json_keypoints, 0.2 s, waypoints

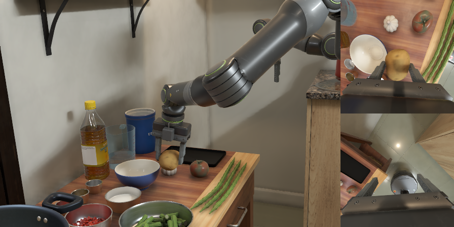R 595 80 1021, 0 0 -100, 0 -100 0, 110. L 345 581 873, 14 8 -99, -62 -77 -16, 65. Camera -825 984 1351, 91 -32 -26, -35 -94 -5
{"right": {"points": [594.9, 80.1, 1141.0, 594.6, 144.9, 1020.9, 594.6, 14.9, 1021.1]}, "left": {"points": [327.2, 571.4, 991.5, 318.1, 549.0, 866.5, 370.9, 614.0, 879.8]}}

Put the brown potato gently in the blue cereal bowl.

{"right": {"points": [594.4, 80.3, 1140.8, 594.2, 145.2, 1020.8, 594.1, 15.2, 1020.9]}, "left": {"points": [344.8, 587.5, 990.1, 341.9, 572.9, 864.2, 386.3, 639.5, 882.2]}}
